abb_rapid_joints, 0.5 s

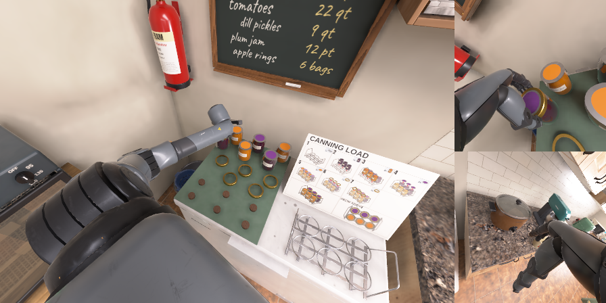R joints 75 134 -76 115 -90 57 -140, 431 -498 443, 2 -1 -100, 82 -57 2, 96, tips 17 -13 122, 29 106 123, 6 107 125, -18 107 121. L joints 16 48 -20 80 19 -63 61, 606 503 124, -2 1 -100, -75 -67 1, 65, tips 16 -7 124, 27 -88 125, 6 -89 124, -13 -41 59. Torso joints 838. Base. Camera 112 52 740, 50 43 -75, 65 -76 0
T_ROB_R: MoveAbsJ [75.1,134.3,-76.1,114.9,-90.2,57.0,-139.6], vmax, fine, tool0;
T_ROB_R: g_MoveTo 96.0;
T_ROB_R: Set_thumb [16.8,-12.7,121.9];
T_ROB_R: Set_index [29.1,106.0,123.5];
T_ROB_R: Set_middle [5.6,107.0,124.6];
T_ROB_R: Set_ring [-18.0,106.8,121.1];
T_ROB_L: MoveAbsJ [15.8,48.3,-20.3,79.5,18.9,-63.0,61.1], vmax, fine, tool0;
T_ROB_L: g_MoveTo 64.5;
T_ROB_L: Set_thumb [15.8,-7.5,123.6];
T_ROB_L: Set_index [27.3,-88.1,124.8];
T_ROB_L: Set_middle [5.6,-89.0,124.5];
T_ROB_L: Set_ring [-13.3,-40.9,59.3];
Set_torso [838.2];
Set_base [0.0,0.0,0.0];

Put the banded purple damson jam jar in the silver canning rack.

T_ROB_R: MoveAbsJ [75.0,134.3,-76.3,114.9,-90.2,56.8,-139.7], vmax, fine, tool0;
T_ROB_L: MoveAbsJ [13.6,54.9,-16.1,100.1,25.8,-75.0,57.2], vmax, fine, tool0;
T_ROB_L: g_MoveTo 50.1;
T_ROB_L: Set_thumb [19.0,-42.1,117.7];
T_ROB_L: Set_index [26.4,-70.4,123.7];
T_ROB_L: Set_middle [5.6,-71.1,121.4];
T_ROB_L: Set_ring [-13.3,-41.9,56.8];
